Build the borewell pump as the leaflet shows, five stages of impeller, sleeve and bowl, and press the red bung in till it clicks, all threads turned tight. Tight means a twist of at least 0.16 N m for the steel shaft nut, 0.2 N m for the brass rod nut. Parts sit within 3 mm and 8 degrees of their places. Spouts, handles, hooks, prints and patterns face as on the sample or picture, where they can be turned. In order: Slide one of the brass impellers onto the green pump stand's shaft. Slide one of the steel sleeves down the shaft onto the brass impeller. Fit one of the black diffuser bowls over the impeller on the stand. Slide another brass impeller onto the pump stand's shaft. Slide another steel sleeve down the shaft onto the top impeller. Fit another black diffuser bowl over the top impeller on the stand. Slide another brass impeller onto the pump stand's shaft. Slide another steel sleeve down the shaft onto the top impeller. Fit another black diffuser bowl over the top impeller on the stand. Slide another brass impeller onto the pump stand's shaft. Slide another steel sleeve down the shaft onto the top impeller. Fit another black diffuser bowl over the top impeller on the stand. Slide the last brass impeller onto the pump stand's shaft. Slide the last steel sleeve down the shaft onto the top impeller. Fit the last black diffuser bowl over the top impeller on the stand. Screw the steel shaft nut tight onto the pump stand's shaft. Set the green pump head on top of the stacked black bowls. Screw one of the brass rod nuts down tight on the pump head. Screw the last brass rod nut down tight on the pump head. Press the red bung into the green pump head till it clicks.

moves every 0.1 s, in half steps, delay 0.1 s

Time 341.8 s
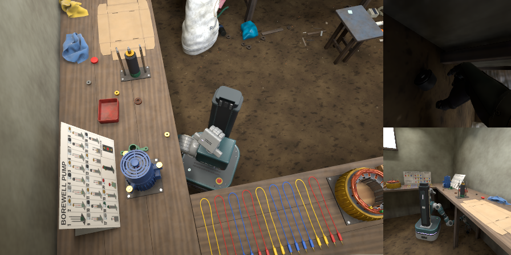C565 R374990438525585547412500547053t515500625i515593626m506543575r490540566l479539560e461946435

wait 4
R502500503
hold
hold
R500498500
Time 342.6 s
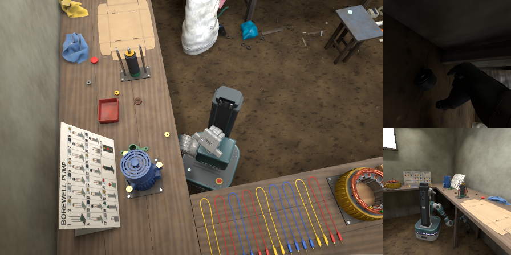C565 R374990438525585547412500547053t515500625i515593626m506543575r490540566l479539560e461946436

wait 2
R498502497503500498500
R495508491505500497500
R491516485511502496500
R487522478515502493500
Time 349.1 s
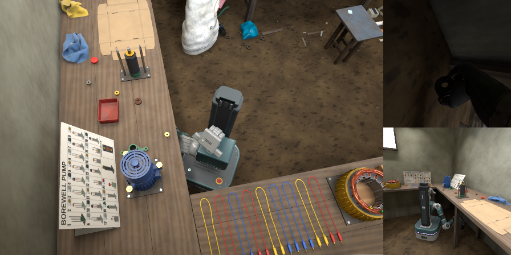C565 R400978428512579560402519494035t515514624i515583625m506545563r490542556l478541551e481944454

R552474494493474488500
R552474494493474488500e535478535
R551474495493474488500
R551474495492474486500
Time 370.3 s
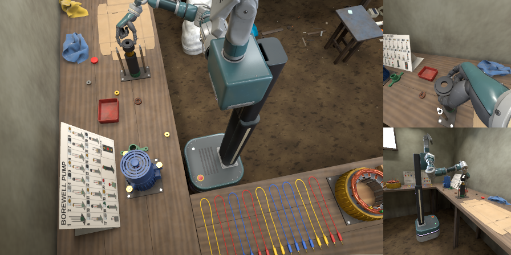C565 R431753483514575436402500480034t515514624i516582625m506545563r490543556l478541551e527736509

R501538497
R498536497
R498528497
R501516495
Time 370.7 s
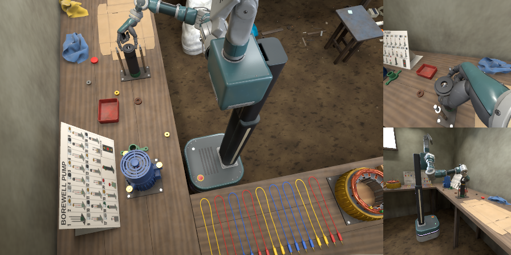C565 R430761483514575436402500480034t515514624i516582625m506545563r490543556l478541551e527739507

R508506493
R511500496
R510500501
R506500506
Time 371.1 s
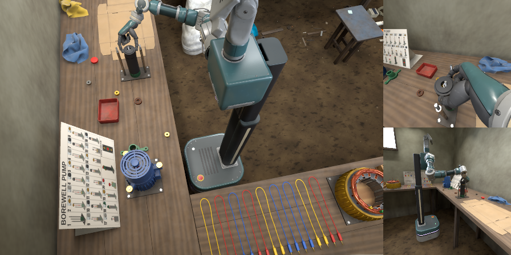C565 R432762483513576436402500480034t515514624i516582625m506545563r490543556l478541551e529740507

R502500508
R497500507
R494500501
R494500494
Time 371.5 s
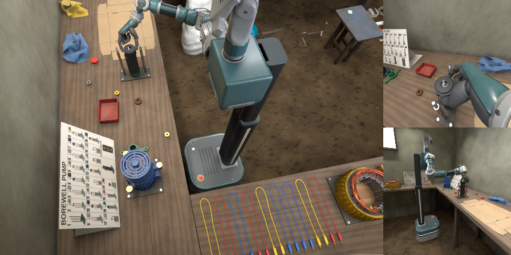C565 R431762484513575436402500480034t515514624i516582625m506545563r490543556l478541551e528739507

R497502490
R503502489
R508502490
R510500494t503524495
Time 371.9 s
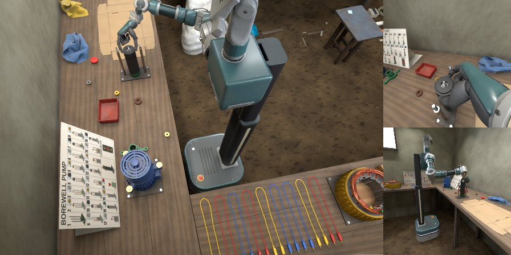C565 R431763483513576436402500480034t514514624i515582625m506545563r490543556l478541551e528740506

R511500498
R508500502
R505500504
R499500503
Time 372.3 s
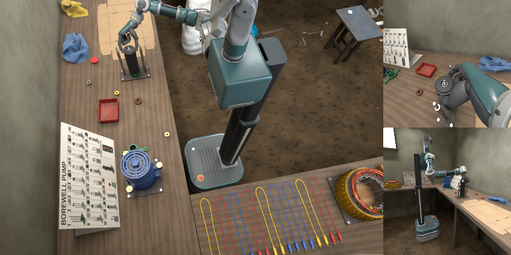C565 R431763484513576436402500480034t515516624i515583625m506545563r490543556l478541551e528740506

R498500501
R498500497
R499502494
R501504495
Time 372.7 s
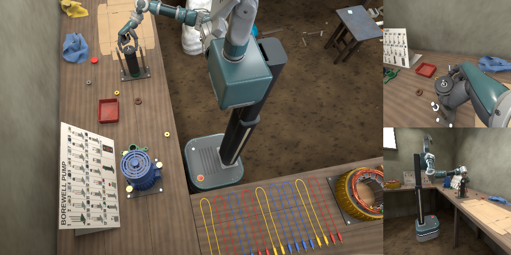C565 R431763484514576436402500480034t516515624i516583625m506545563r490543556l478541551e528740506

R505506497
hold
hold
hold
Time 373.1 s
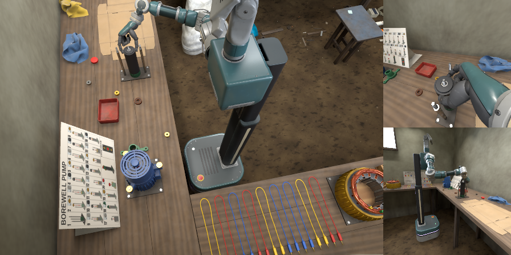C565 R431764483513576436402500480035t515515624i516583625m506545563r490543556l478541551e528740506

Rt501517497i501481498
Rt500506500i500494500
Rt500499500i500501500
Rt500499500i500501500
Rt500499500i500502500
Rt500498500i500502500
Rt500494500i500504500m500499502r500499501l500499501
Rt500494500m500499505r500499502l501497503
Ri500501500m500500506r500499505l500498505
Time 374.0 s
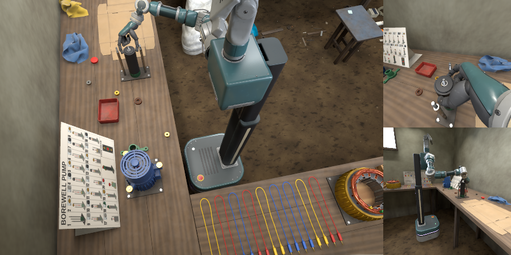C565 R431764483514576436402500480042t515510624i516588625m506545564r490542556l478541551e528740506

Ri500498500m500500506r500499504
Rm500500506r500499507l500500503
Ri499498500m500499505l500501503
Rt499500500r500499505l501501503
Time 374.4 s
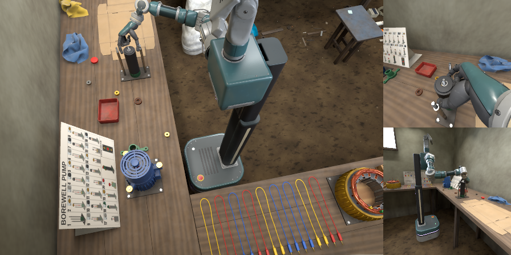C565 R431764483514576436402500480044t515507624i516587625m506544572r490541563l478539556e528740506

R503496498l501500502
hold
R502494503l500499501
R499492510
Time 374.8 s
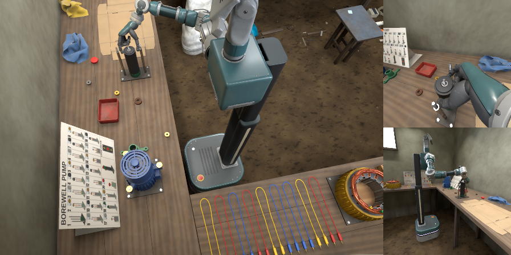C565 R431764483514576436402500480043t515507624i515586625m506544574r490540566l479539558e528740506

R496490521l500500501
R497490530
R495490538
R493490542
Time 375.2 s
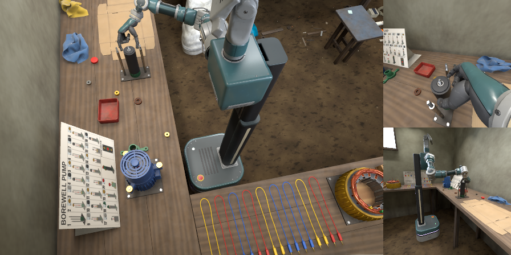C565 R430762489514575436402500480043t514507624i515586625m506544574r490540566l479539559e526738507

R493490539
R495492534e485480509
R497492523
R499494514
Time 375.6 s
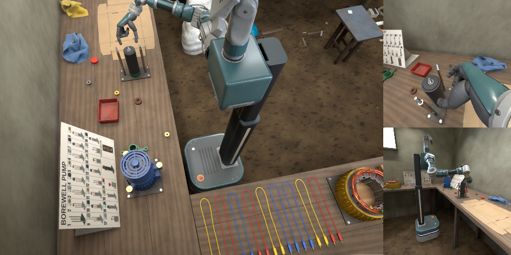C565 R428761497513575436402500480043t514507624i515586625m506544574r490540566l479539559e523735509

hold
hold
hold
Ri501501500m500500501
Rt500495501i502506501m499501512
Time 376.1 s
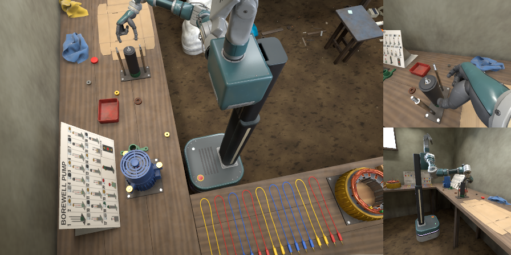C565 R428760498514575436402500480043t514507624i515586625m506544574r490540566l479539559e522734509

Rt500488501i505513501m499511533
Rt501484499i506516499m499539547
Rt501486498i507512498m501559538
Rm501547519
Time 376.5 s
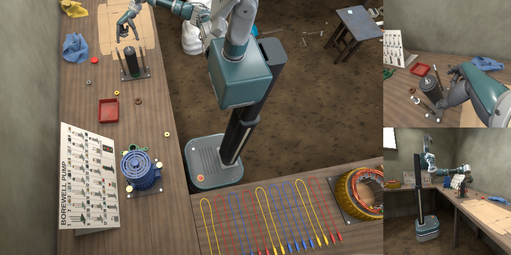C565 R428760498514576436402500480074t515494625i520601626m505565617r490540566l479539559e522734509

Rm501529503
hold
hold
Rm500502499
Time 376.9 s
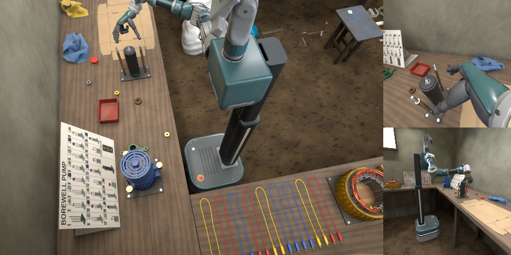C565 R428760498514575436402500480096t515488623i524604625m506605626r490540566l479539559e522734509

R497500499500502500500t500510501i500495500m500495499
R490500499503504501500t500515501i500489500m500489499
R474502499507510500500t500515501i500490500m500488500
R457506498511514503500t500512500i500494498m500487500
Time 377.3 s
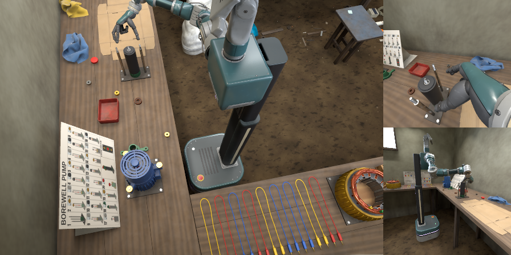C565 R426761498512576436402500482082t515499624i523595627m506598625r490540566l479539559e521734509

R440512494515520502500t500513500i500493499m500487500
R427520488520526502500t500514500i500488500m500488500
R419522478522530501500t500513500i500487500m500488500
R419524470524532502500t500509500i500488500m500488500
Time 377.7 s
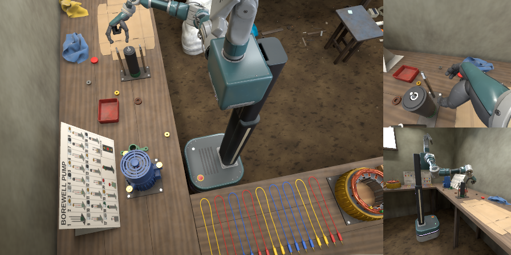C565 R412764497502583445400501497054t515515624i523584625m506583625r490540566l479539559e515733509

R424524459525532499500t500502500i500494500m500495500
R430524449524532497500t500501500i500495500m500495500
R433522442524532497500t500499500i500499500m501500500
R435520439524532497500t500506499i500497500m500497500r500500499l500500499
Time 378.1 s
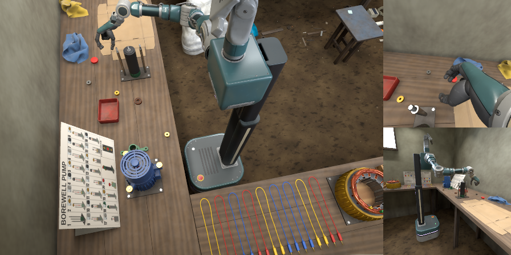C565 R396770490493591460402501519039t515520624i523575625m506574625r490540566l479539559e505732506

R438522439523532496500t500501500r499500500l501500500
R442526442524532493500t500506499i500497499m500497499r500500499l500500499
R448536445523534491500t501513497i500493499m500493498r500500498l500500498
R453546449523534491500t500499500i500500501m500500501r500501500l500500501
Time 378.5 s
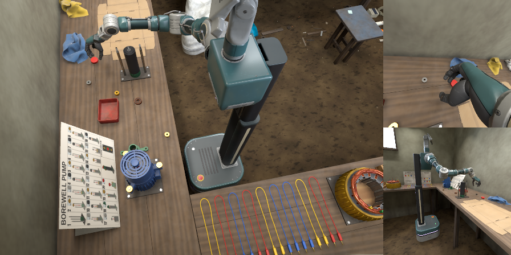C565 R383776478491597477409501541032t515524624i523571625m506571625r490540566l479539559e490739493

R459556452522532489500i500501501m500502501r500500501l500500501
R465566458521530488500
R473568463519526489500i500501500
R482564471515522491500
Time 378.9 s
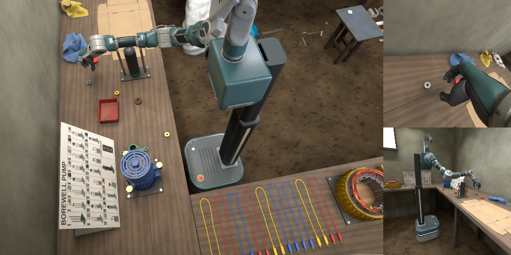C565 R374788470496600493421501561034t515523624i523571626m506572625r490540566l478539559e477743476

R490550480510518494500
R496534486507512496500
R499518491505506497500
R502508496
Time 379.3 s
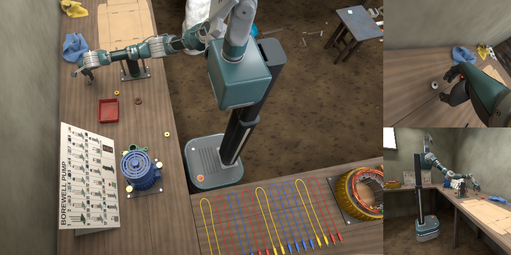C565 R372798466500600500428500569035t515522624i523572626m506572625r490540566l478539559e472744466

hold
hold
hold
hold
R499504498
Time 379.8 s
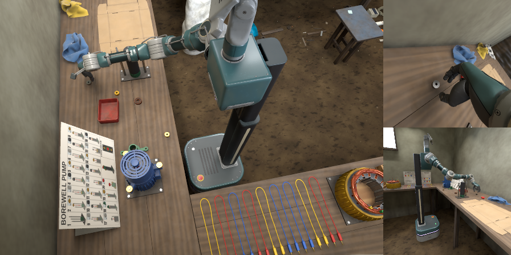C565 R372799466500600500428500569035t515522624i523572626m506572625r490540566l478539559e472744466

R495510496
R491520493
R490528492
R489534493
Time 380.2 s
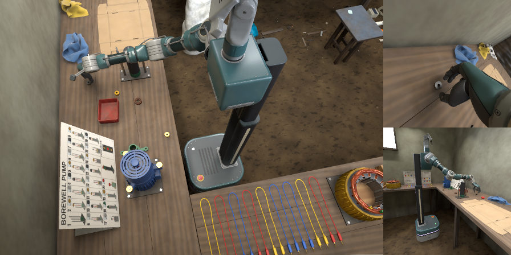C565 R370803465501600500428500569035t515522624i523572626m506572625r490540566l478539559e470743463

R490534492
R495528496
R501520497
R502512499
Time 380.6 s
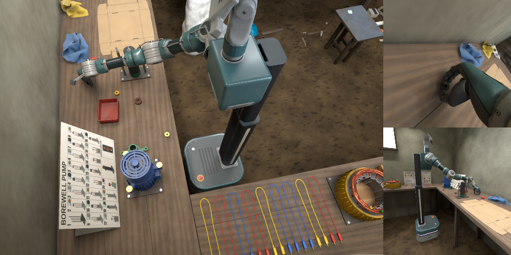C565 R368809464501600500428500569035t515522624i523572626m506572625r490540566l478539559e467742458

R503508498
hold
hold
Ri501502500
hold
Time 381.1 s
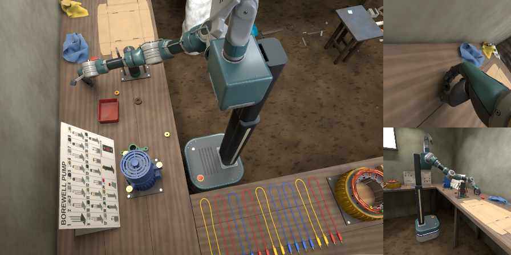C565 R367809464500600500428500569035t515522624i524571625m506572625r490540566l478539559e467742457

hold
R505504497
R505500497t499499501
R507496496i500502501
R507494496
R506494499
